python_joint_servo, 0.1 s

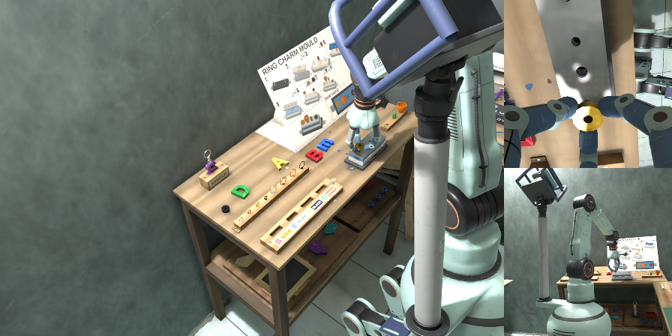R joints 15 2 122 5 44 -167, 344 -91 75, 0 0 -100, -86 51 0, 23, tips 0 -19 146, 17 9 146, -17 10 146. Torso joints 143. Base. Camera -285 719 923, 62 -40 -68, -61 -79 -9
arm.servo_j([0.261, 0.032, 2.136, 0.082, 0.777, -2.915])
arm.gripper.move(0.023)
arm.move_thumb(0.000, -0.019, 0.146)
arm.move_index(0.017, 0.009, 0.146)
arm.move_middle(-0.017, 0.010, 0.146)
torso.move(0.143)
base.move(0.000, 0.000, 0.000)

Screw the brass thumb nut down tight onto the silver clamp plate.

arm.servo_j([0.260, 0.036, 2.139, 0.081, 0.769, -2.914])
arm.gripper.move(0.007)
arm.move_thumb(0.000, -0.013, 0.144)
arm.move_index(0.010, 0.005, 0.143)
arm.move_middle(-0.010, 0.007, 0.143)
